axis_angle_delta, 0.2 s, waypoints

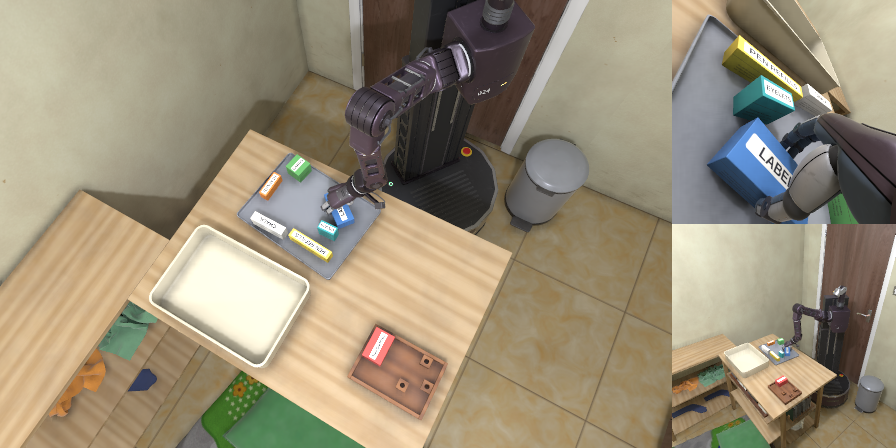R 185 -511 835, -21 -3 -98, -4 -100 4, 51, tips 12 7 105, 20 70 105, 5 70 105, -8 34 54, -18 33 49. Base. Camera 764 -672 2148, -37 9 -92, 40 92 -7

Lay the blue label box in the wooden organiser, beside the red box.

position: 0.0 0.0 1.8; gripper: 3.5; thumb: 0.1 1.6 -0.2; index: -0.1 -0.9 -0.1; middle: 0.0 -0.9 -0.2; ring: 0.0 0.0 -0.2; little: 0.1 0.0 -0.1
base: 0.0 0.0 0.0
